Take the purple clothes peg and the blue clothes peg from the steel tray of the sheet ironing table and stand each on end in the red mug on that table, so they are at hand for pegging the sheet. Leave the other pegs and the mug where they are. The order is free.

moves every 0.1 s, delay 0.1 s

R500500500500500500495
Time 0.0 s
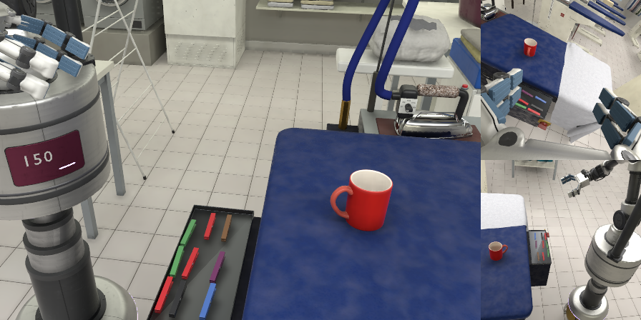C530 R445547390587550493501484401120e385459454

R503506502500499501500
R509516506499498501489
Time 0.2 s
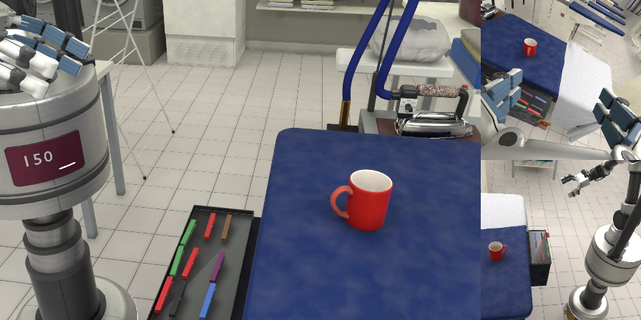C530 R445547390587550493502484401120e385459454

R515525509498494503500
R518531511497489506491
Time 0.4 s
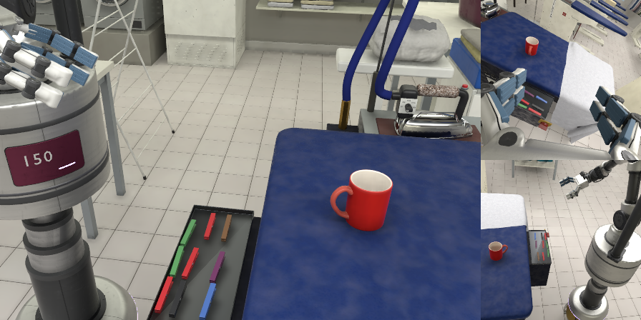C530 R448552392586551496505483402109e387460451

R519533512496485509500
R519534512495484510490
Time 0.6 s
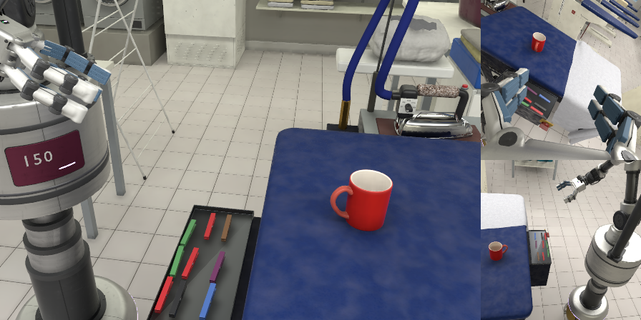C530 R452559394583556503517481403103e390462446

R518534512494484510500
R518533512495484510490
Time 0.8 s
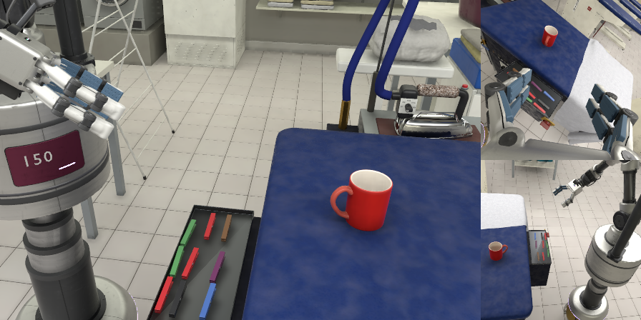C530 R455564396579561509526479406097e391463444

R518533512495483510500
R518533512495483510490
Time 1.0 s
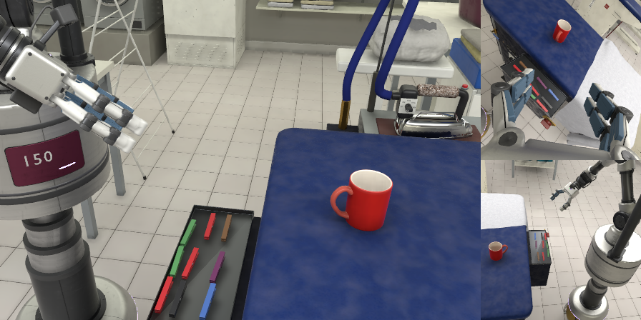C530 R459571399573567516539478410091e395465440

R518534512495483510500
R518533512495484510490
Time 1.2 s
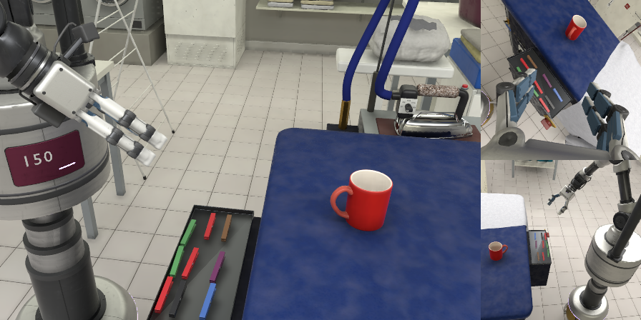C530 R463580402563574523554479419084e403470435

R518533512494484510500
R518533512494484510491
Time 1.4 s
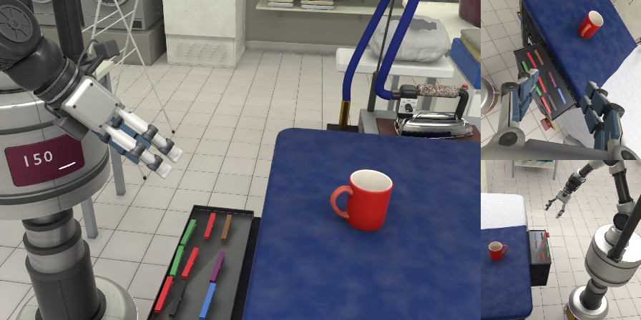C530 R467587404555579527565480426077e408473433

R518533512494484510500
R518533511495483510491
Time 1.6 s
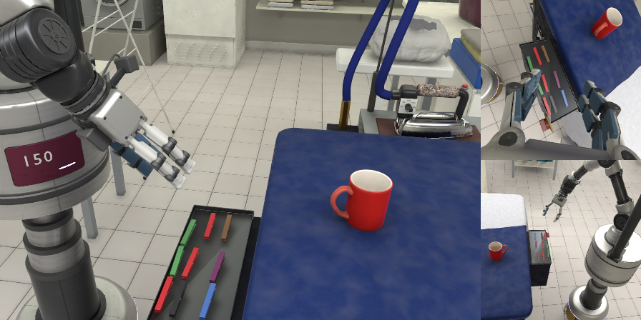C530 R470592406548583529572482433072e411475432

R518533511495483510500
R518533511494484510496
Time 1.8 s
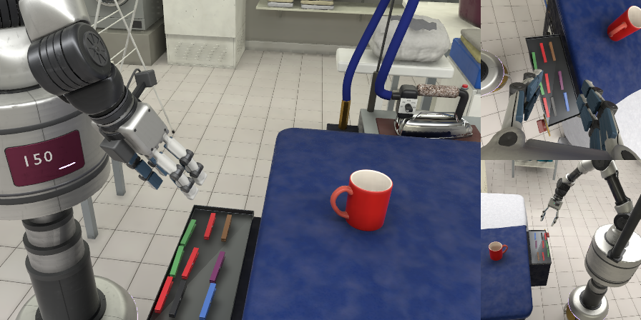C530 R475601409535588533583487446065e421481430

R518533512494484510500
R518532512495484510500
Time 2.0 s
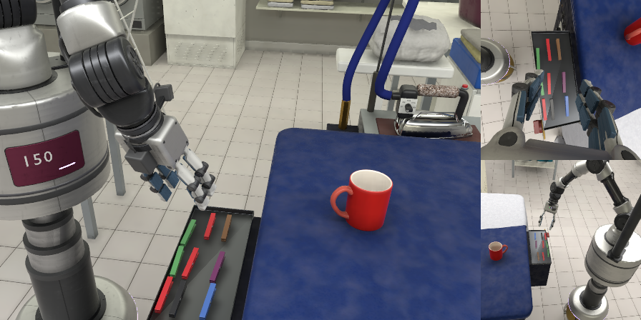C530 R478608411525591532590491457064e428486430

R518532511495485509500
R518531511496487507500
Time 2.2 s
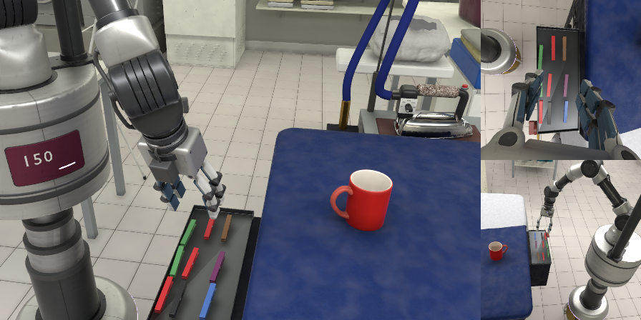C530 R482614413515594532594496467064e435492430

R516526510497491505500
R512520507
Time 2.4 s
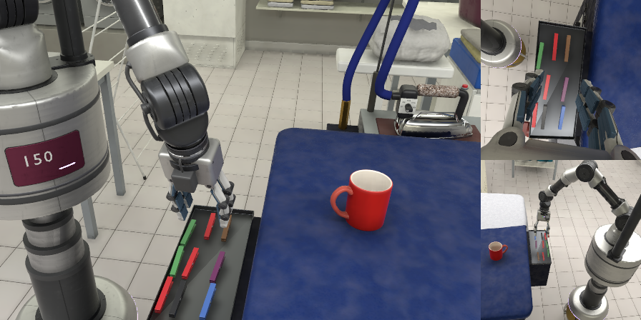C530 R485619415510595531596499473064e438494431

R507512504499499501500
hold
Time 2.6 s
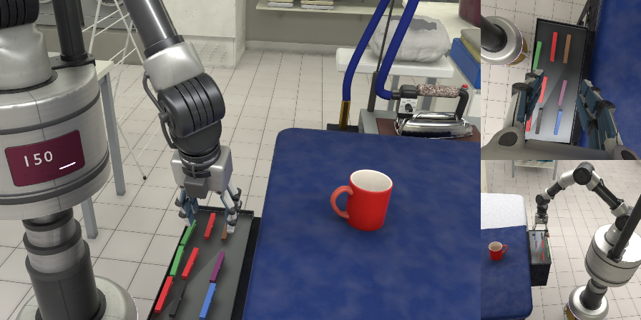C530 R487623416507595530597501475064e442499431

hold
hold
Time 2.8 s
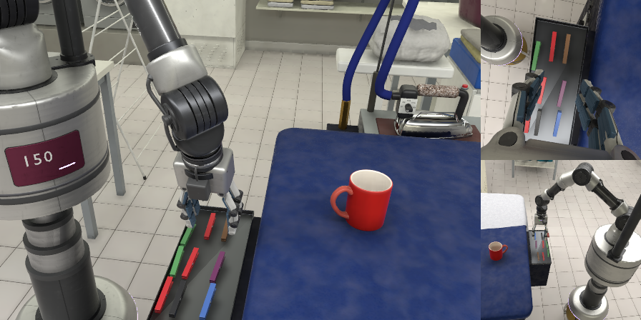C530 R487623416507595530597501475064e442499431

R500500500
R500501501500500500460
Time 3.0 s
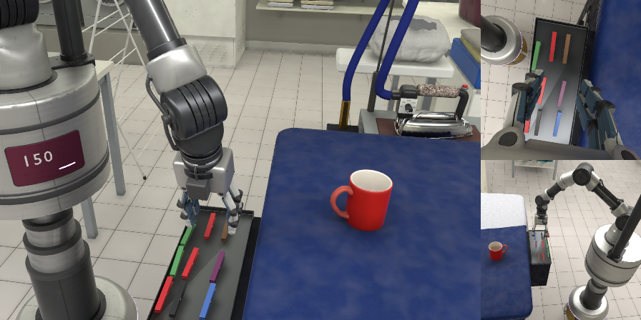C530 R487623416507595530597500475064e442499431

R502505503499500500460
R504511505498500500460
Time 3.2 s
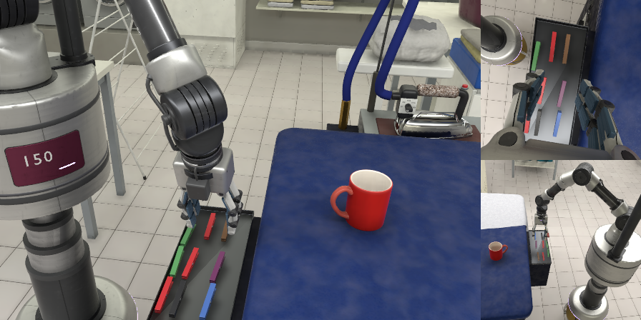C530 R488624417507595530597500475057e443500432

R506516506495500501466
R506519507492500502500
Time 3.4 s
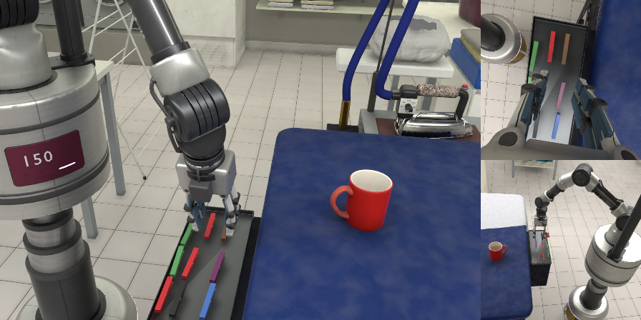C530 R489627418507596527597500475040e445501433

R507520508489500503500
R507520508488501503500
